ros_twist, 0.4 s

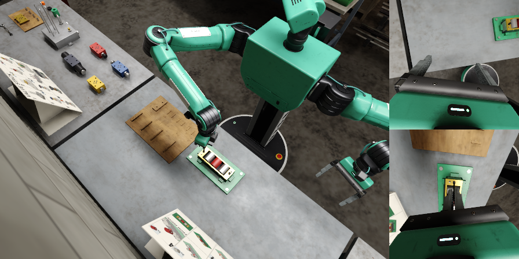R 516 -34 119, -1 0 -100, -96 -28 1, 5. L 359 439 196, 49 -15 -86, -31 -95 -1, 110. Base. Camera 917 257 1084, -38 -33 -86, -69 72 2

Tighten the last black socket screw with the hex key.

right_twist: {linear: {x: -0.001, y: -0.002, z: 0.013}, angular: {x: 0.00, y: 0.00, z: 0.51}}
right_gripper: {position: 0.000}
left_twist: {linear: {x: 0.000, y: 0.000, z: 0.000}, angular: {x: 0.00, y: 0.00, z: 0.00}}
left_gripper: {position: 0.110}
cmd_vel: {linear: {x: 0.000, y: 0.000}, angular: {z: 0.000}}
